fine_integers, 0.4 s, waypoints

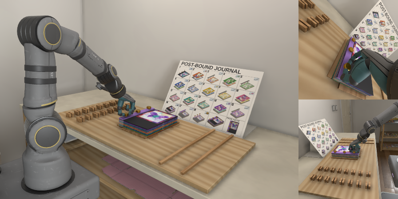R 448 61 889, -2 1 -100, 98 -21 -2, 7, tips 15 25 90, 15 52 92, 6 38 53. Base. Camera -265 -634 1254, 75 60 -28, 64 -77 5
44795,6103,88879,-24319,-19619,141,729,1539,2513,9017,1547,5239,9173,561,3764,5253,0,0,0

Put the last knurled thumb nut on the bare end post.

44685,6131,88961,-30479,-7665,-52,0,1661,3199,8776,1677,4303,8763,561,3715,5289,-4,9,3
